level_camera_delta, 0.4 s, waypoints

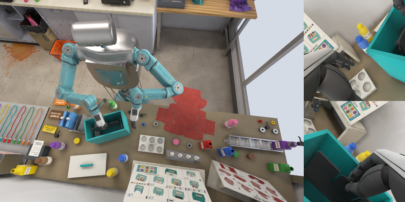R -345 988 221, 0 100 -7, 36 -7 -93, 0, tips 16 40 124, 21 53 125, 7 53 125. L -126 970 258, 0 100 0, 12 0 99, 96, tips 15 12 123, 21 -106 124, 4 -106 125. Base. Camera 1205, -1 93 38, 100 1 0

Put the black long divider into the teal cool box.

R499545499t500533483i498478489m498485492 L500500500
